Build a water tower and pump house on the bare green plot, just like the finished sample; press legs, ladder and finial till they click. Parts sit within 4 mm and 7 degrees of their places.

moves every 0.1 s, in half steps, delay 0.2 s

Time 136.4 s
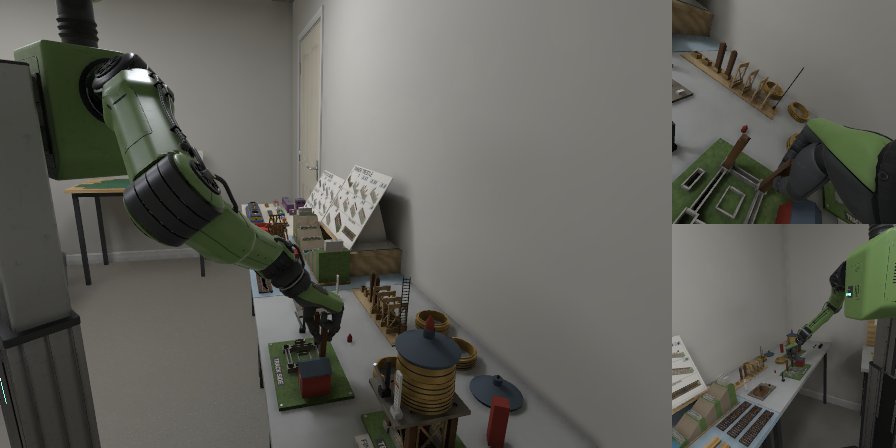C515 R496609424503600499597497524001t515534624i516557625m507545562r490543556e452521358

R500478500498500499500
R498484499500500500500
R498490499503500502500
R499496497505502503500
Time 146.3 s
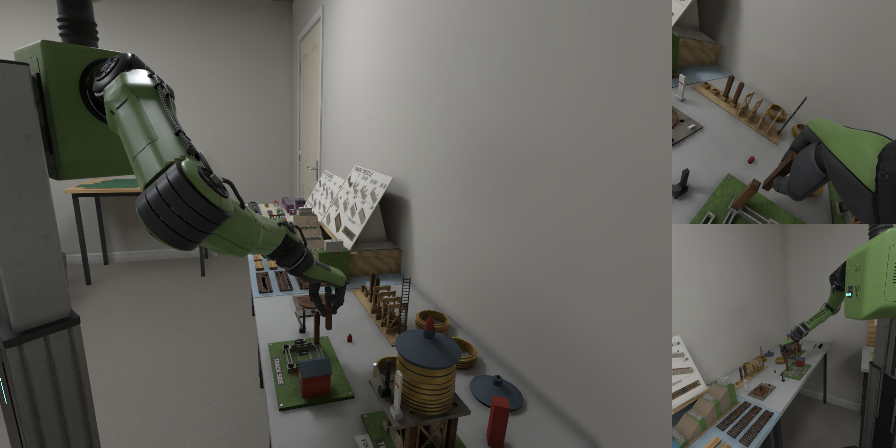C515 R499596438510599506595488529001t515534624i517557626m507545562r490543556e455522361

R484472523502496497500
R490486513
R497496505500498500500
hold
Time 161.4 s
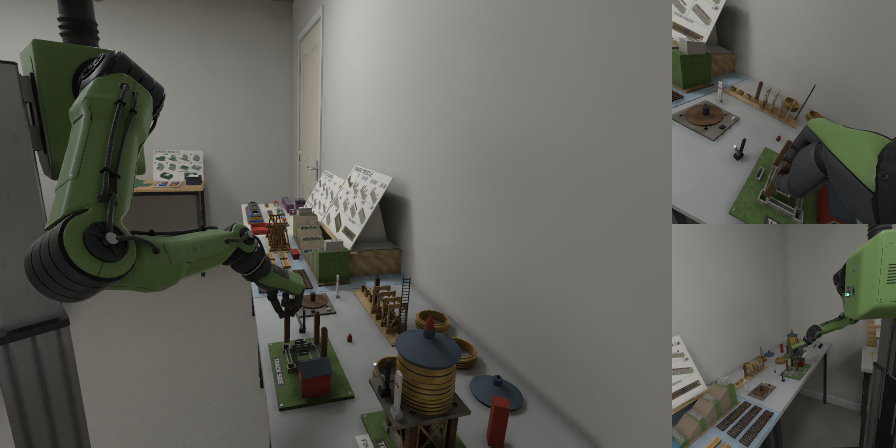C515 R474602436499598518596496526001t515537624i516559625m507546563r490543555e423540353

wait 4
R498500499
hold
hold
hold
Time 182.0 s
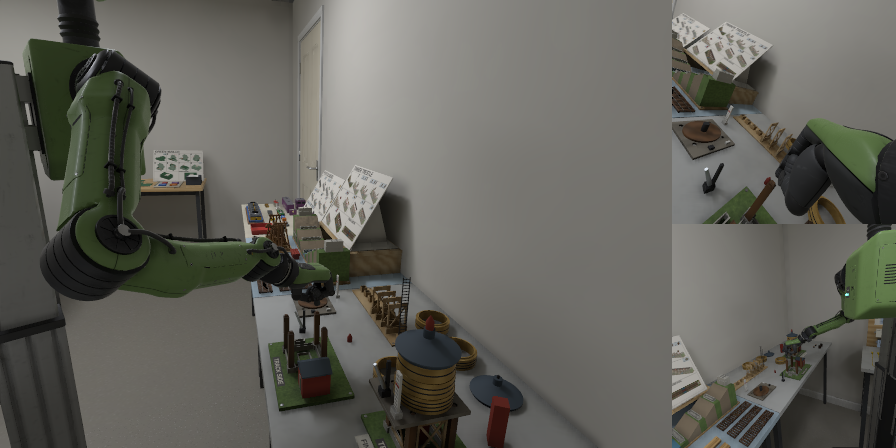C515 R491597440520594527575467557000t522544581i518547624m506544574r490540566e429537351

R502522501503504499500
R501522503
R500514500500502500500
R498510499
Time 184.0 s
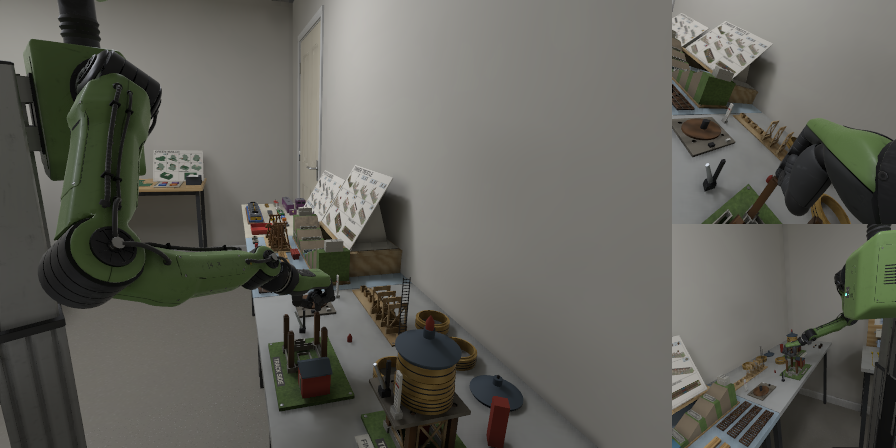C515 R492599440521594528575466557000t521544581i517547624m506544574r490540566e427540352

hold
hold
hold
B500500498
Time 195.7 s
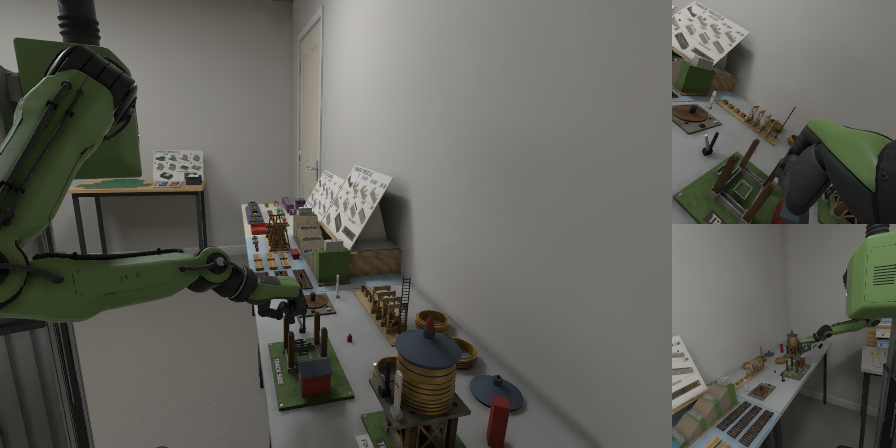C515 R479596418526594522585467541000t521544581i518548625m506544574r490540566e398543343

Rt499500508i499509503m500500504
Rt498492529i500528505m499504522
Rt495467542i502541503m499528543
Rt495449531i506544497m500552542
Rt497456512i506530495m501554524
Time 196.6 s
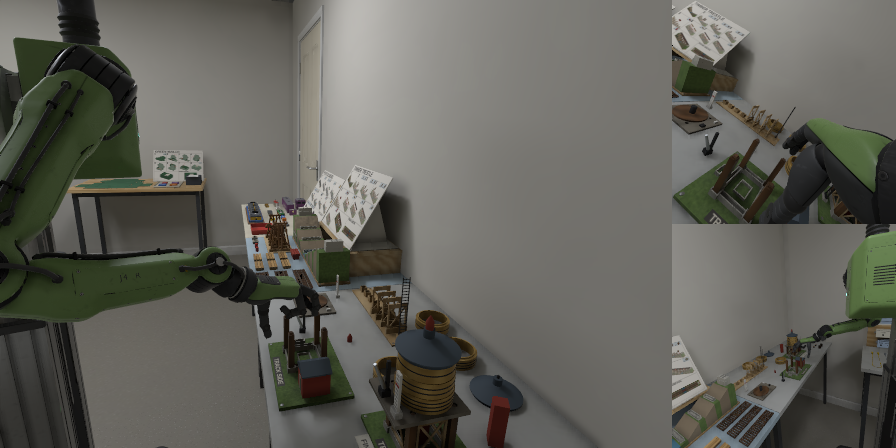C515 R479596418526594522585467541096t516490623i523604625m506604625r490540566e398543343

hold
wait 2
R511496492499506504500t499510502i500496501m500496500
R523490481501514508500t499518502i500488501m500488500
R535482471500522512500t500516501i500489500m500488500
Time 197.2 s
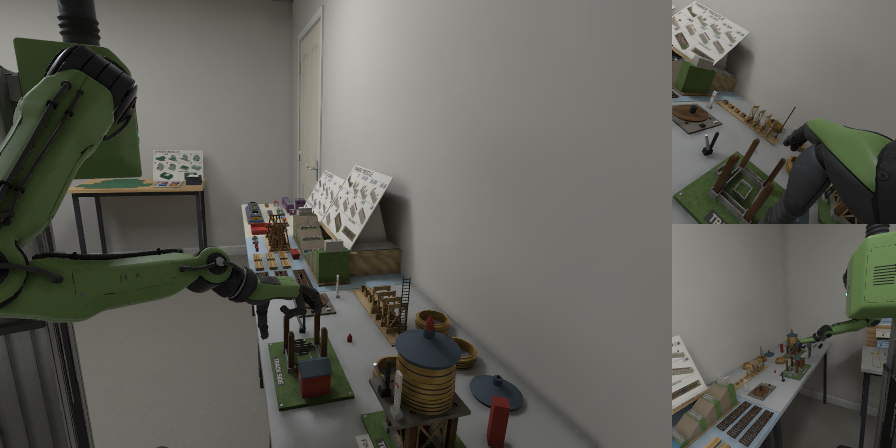C515 R480595417525595521587469538093t515494624i523601626m506603625r490540566e399543342

R540478463500528512500t500512500i500492499m500488500
R544476458501532510500t500512500i500491499m500488500
R543476456499534508500t500516500i500488500m500488500
R543474456499536506500t500514500i500488500m500488500
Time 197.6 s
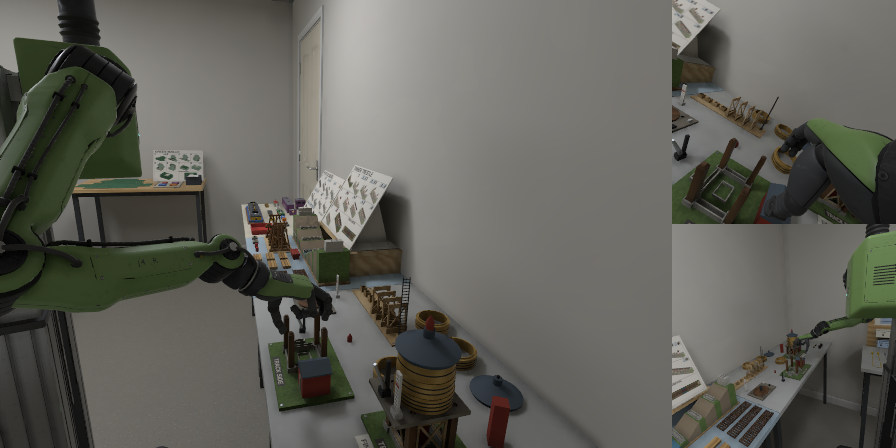C515 R488591408520596517595476519059t515513625i523587625m506586625r490540566e409536338

R541474455499538504500t500510500i500488500m500488500
R539476455500538502500t500509500i500488500m500488500
R537476457498536500500t500509500i500488500m500488500
R537476457498536498500t500503500i500489500m500489500
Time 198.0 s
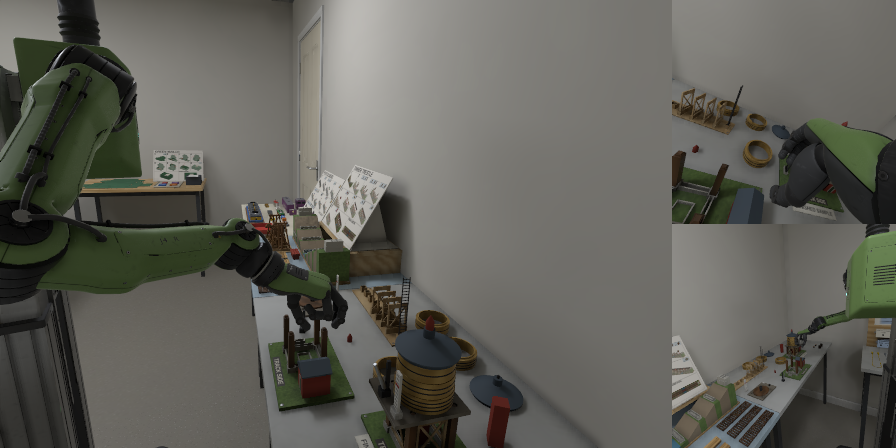C515 R496586400521597512598479496032t515526625i523573625m506573625r490540566e418530335

R535478456499538496500t500503500i500495500m500495500
R535476456499538496500i500499500m500499500
R534476458497536495500t501507498i500498499m500498499r500501498
R534476458497536495500t500503499r500500499
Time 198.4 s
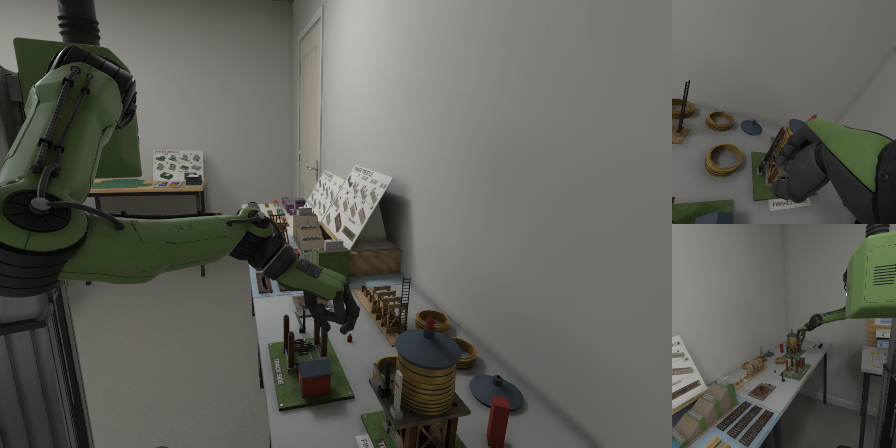C515 R504581389526596504591476466017t515531625i523564625m506564625r490540566e423529336

R532478458499536496500t500505498i500496499m500496499r500500498
R532476458499536496500t500505498i500497499m500496499r500500497
R532476458499536496500
R530478462498534498500t500495502i500502501m500502501r500500503
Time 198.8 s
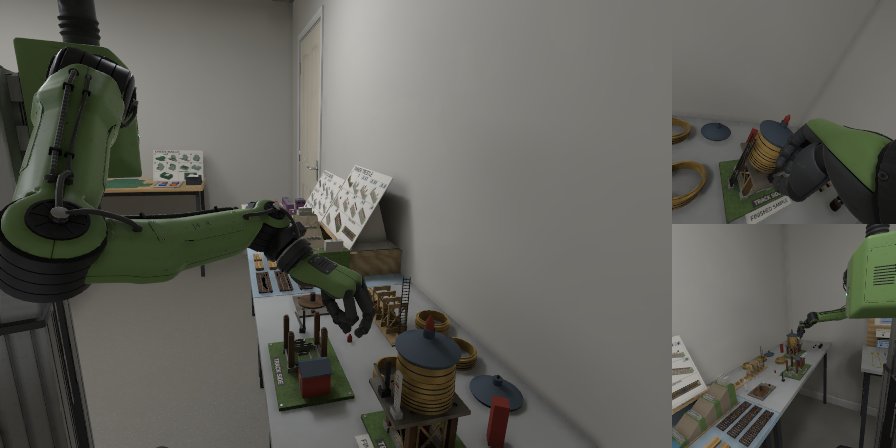C515 R510577381529596497580474447008t515537623i523560624m506560624r490540564e426532340

R525480465498530498500t500496502m500501501r500500503
R520484473498522498500t500494502m500503501r500500503
R515488480498516498500
R508492487
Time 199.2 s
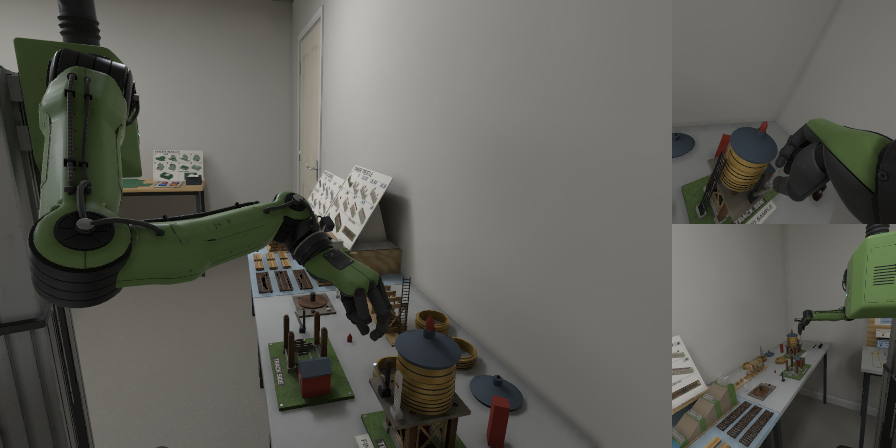C515 R516573373529595489566472430013t515533624i523562625m506561625r490540566e431536344

R501496494500504500500
hold
R500500502
hold
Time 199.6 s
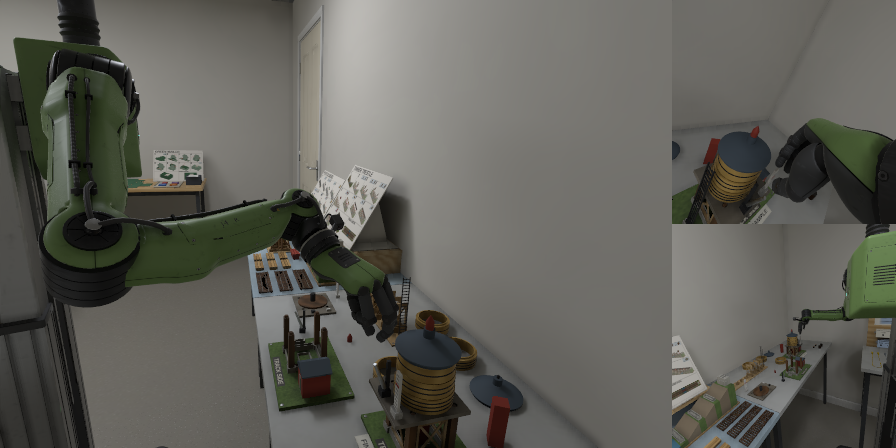C515 R517572372529595488563472428015t515532624i523562625m506562625r490540566e432536345

B500500505
B500500515
B500500528
B500500539
R502498502 B500500548
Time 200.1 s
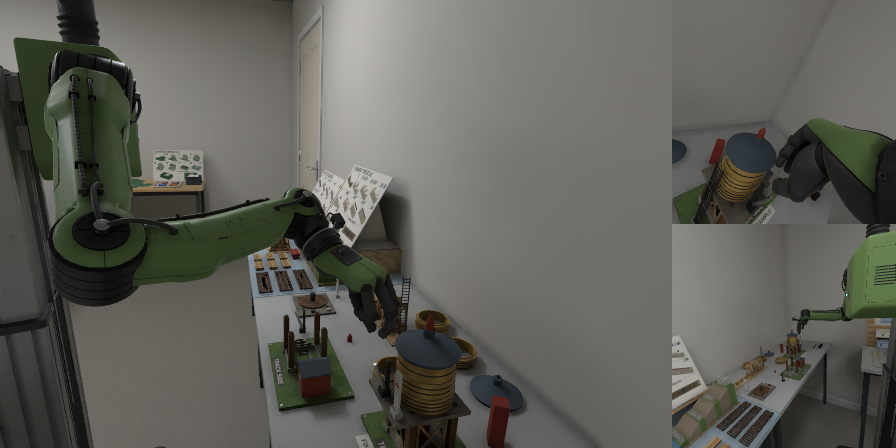C515 R520573380529595490567472432015t515532624i523562625m506562625r490540566e435536348

R502498502 B500500557
R500498502500498500500 B500500565
R499500502 B500500571
B500500575
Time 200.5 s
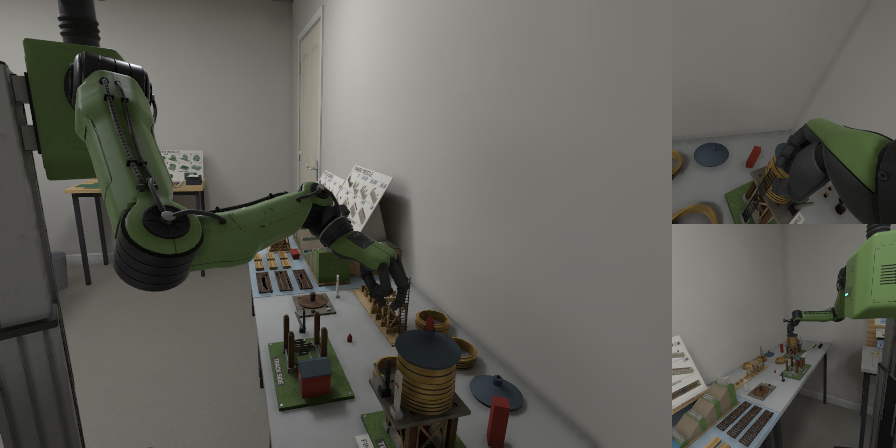C515 R526572404531595495577472443015t515532624i523562625m506562625r490540566e449536360

B500500579
R499500502 B500500581
B500500581
B500500579
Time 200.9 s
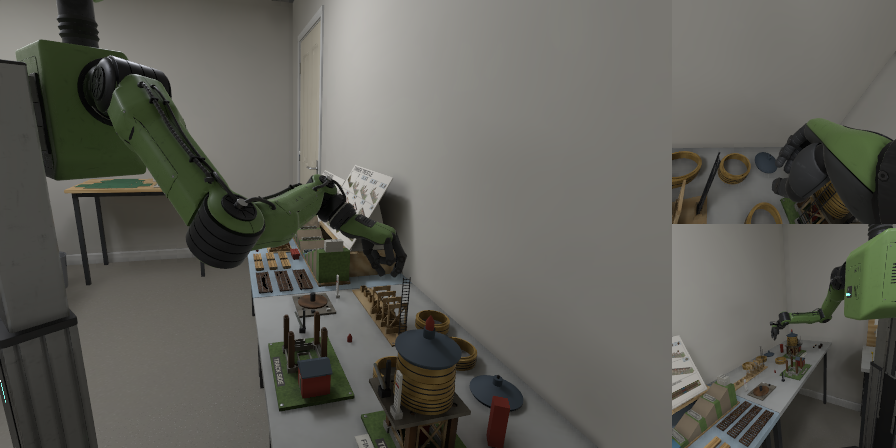C515 R529572443531595502588472462015t515532624i523562625m506562625r490540566e464536382

B500500577
B500500572
B500500566
B500500558
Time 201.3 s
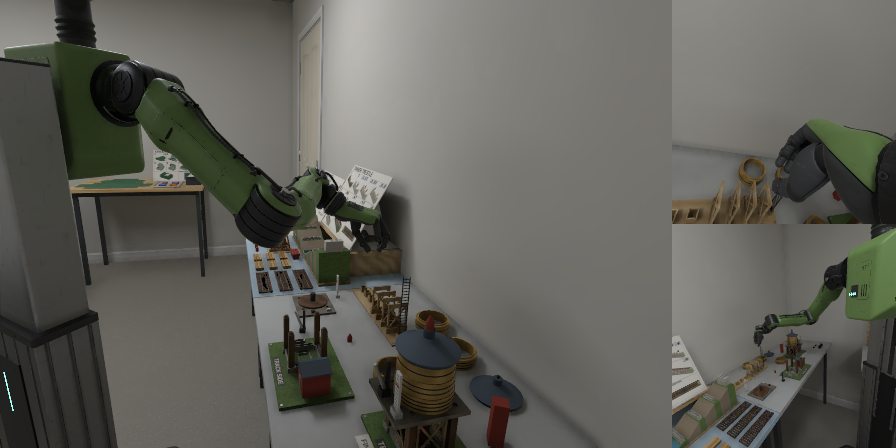C515 R523572480530595509595472483015t515532624i523562625m506562625r490540566e473536406

B500500550
B500500540
R500500497 B500500530
B500500518
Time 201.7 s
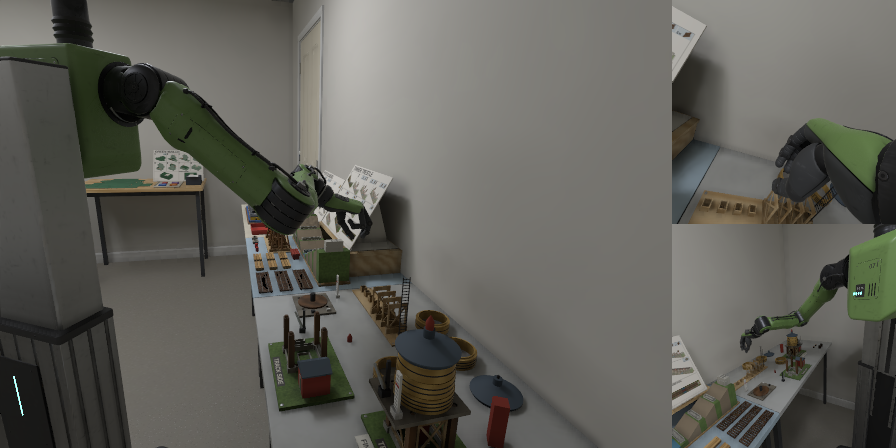C515 R515572504528595513596472498015t515532624i523562625m506562625r490540566e476536423

hold
R501498497500502500500
hold
hold
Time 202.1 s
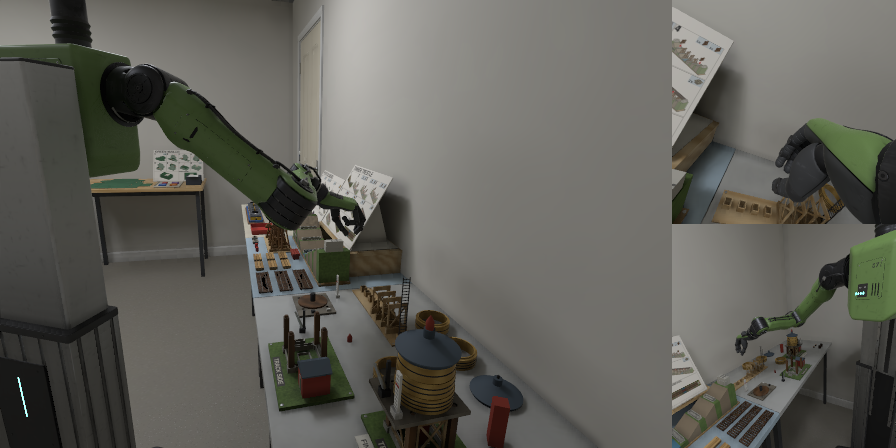C515 R513572508528595514596472500015t515532624i523562625m506562625r490540566e477536426

hold
R504506495501508502500
R510512489504516502500
R515518483505522504500
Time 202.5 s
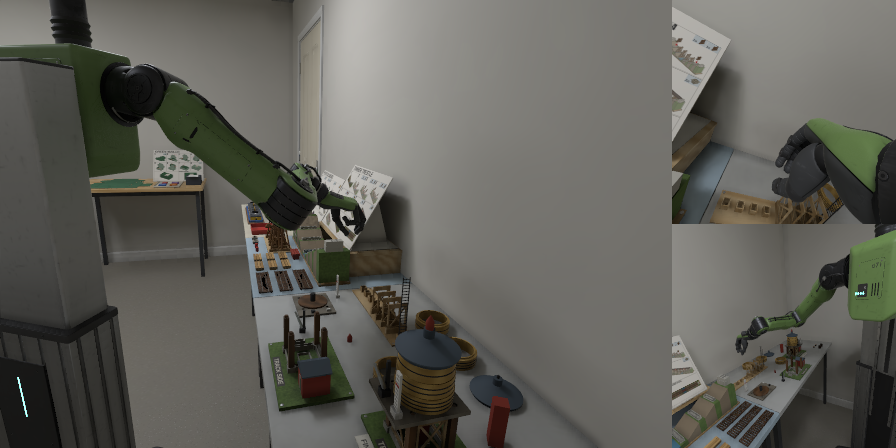C515 R513573507528595514596472498015t515532624i523562625m506562625r490540566e477536426

R518524481506528506500
R522528479507534507500
R522528479508536504500
R522528476508536504500
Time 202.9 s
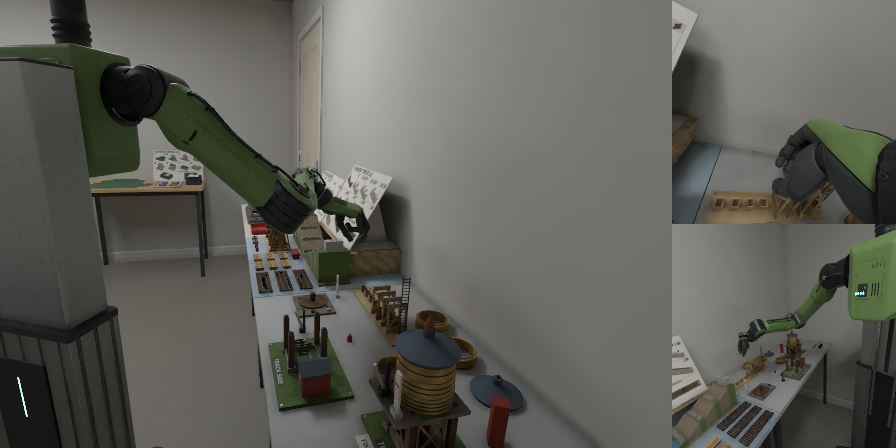C515 R517578503526596513595477478015t515532624i523562625m506562625r490540566e475539428

R522528476508536504500
R522530479506536506500
R522530479505536504500
R523528480505536504500
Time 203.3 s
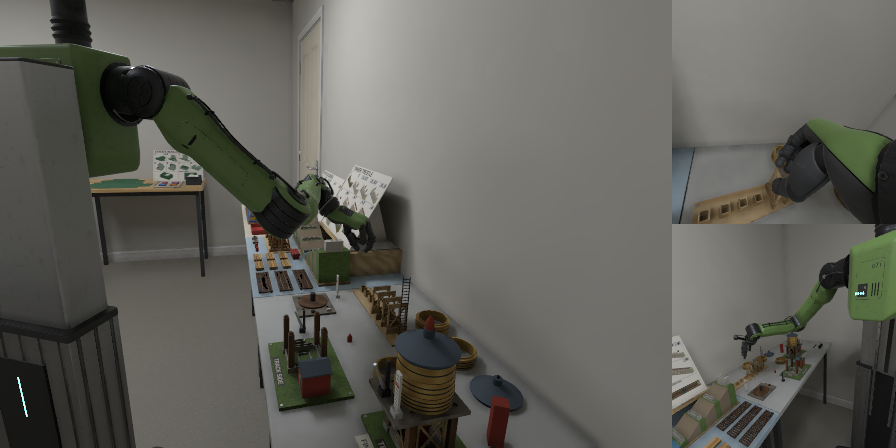C515 R522584499526596511586482452015t515532624i523562625m506562625r490540566e472543432

R523528480505536504500
R521528481504536502500
R521528481502536503500
R522528483502536503500
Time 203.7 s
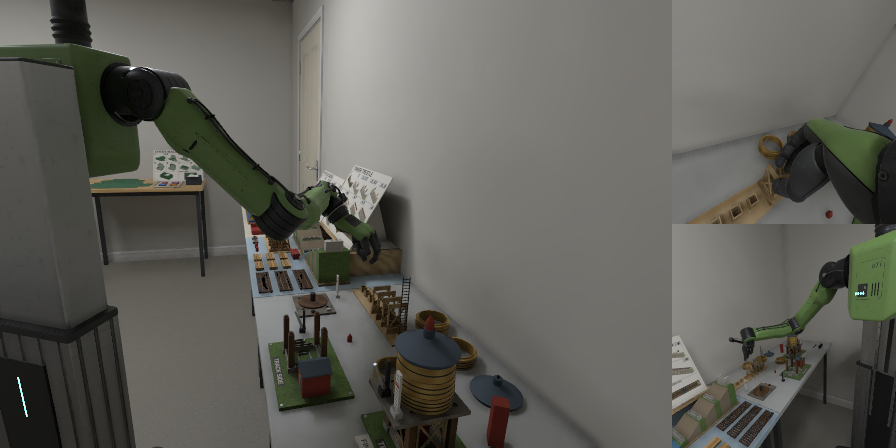C515 R526591494526596507571487430015t515532624i523562625m506562625r490540566e471545439

R521528484502536503500
R520528482502536503500
R520526482502536503500
R519524485501532504500
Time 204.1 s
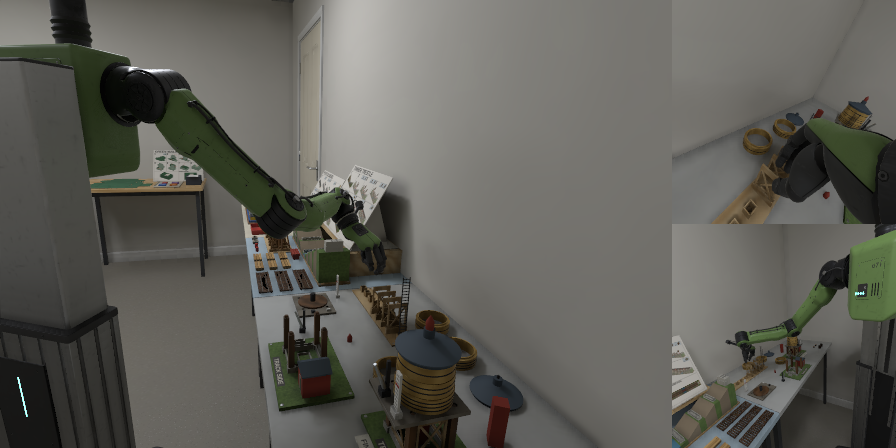C515 R531597491524597502550490414015t515532624i523562625m506562625r490540566e470546447

R517520486501528504500
R512516490501522502500
R507512493501516502500
hold
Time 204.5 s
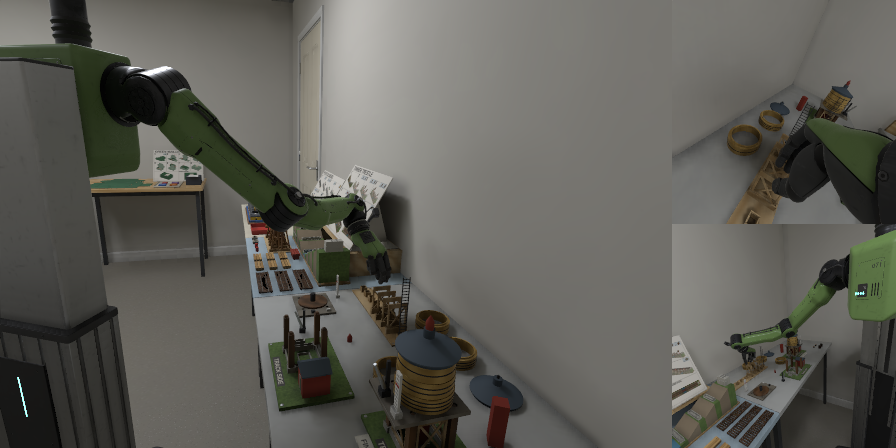C515 R535602488521598498531492405015t515532624i523562625m506562625r490540566e470544456

R502500499500502500500
hold
hold
R498502501502500496500
R497506499503500493500
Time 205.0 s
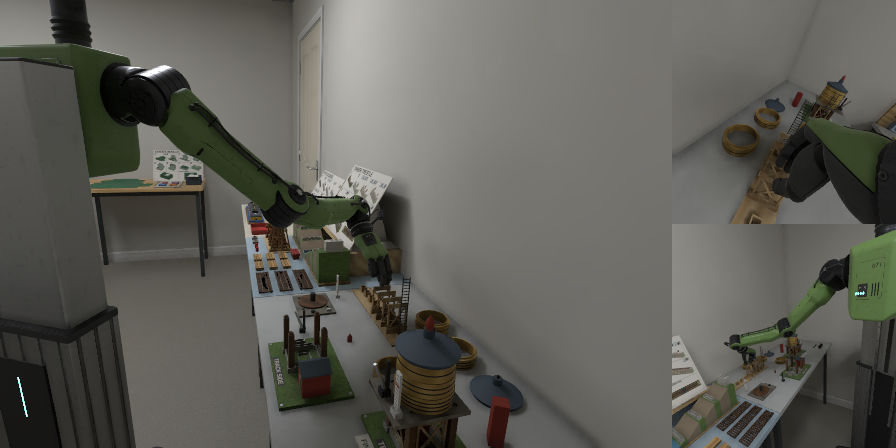C515 R535602487521598498527492404015t515532624i523562625m506562625r490540566e470544458

R499512498504498495500
R500518500
R500520500501500502500
R500520500502500503500
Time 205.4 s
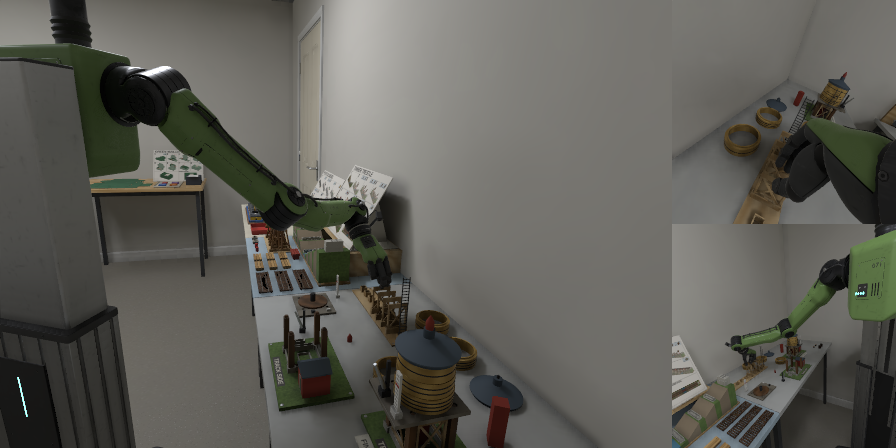C515 R535605487524597500528494404015t515532624i523562625m506562625r490540566e470545456

R501512502
hold
hold
Rt500505500i500497500m500497500
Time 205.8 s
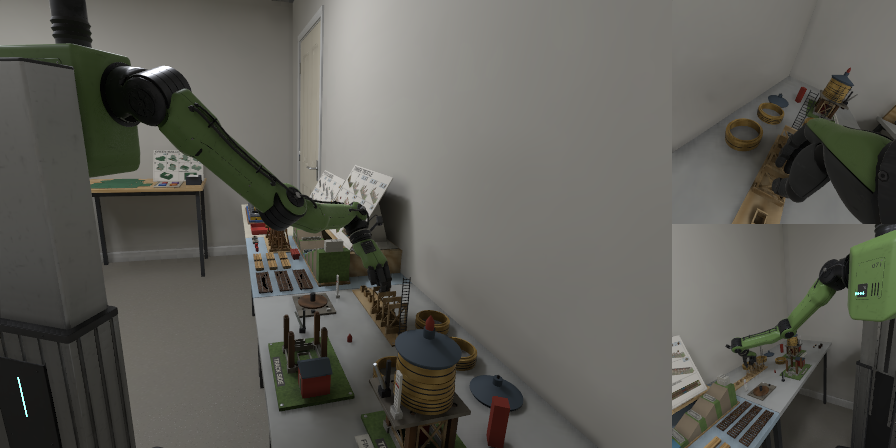C515 R535607488523597501528495404015t515532624i523562625m506561625r490540566e469545458

Ri500496500m500496500
Rt500505500i500496500m500496500
Rt500505500i500496500m500496500
Rt500505500i500496500m500496500
Rt500505500i500495500m500496500
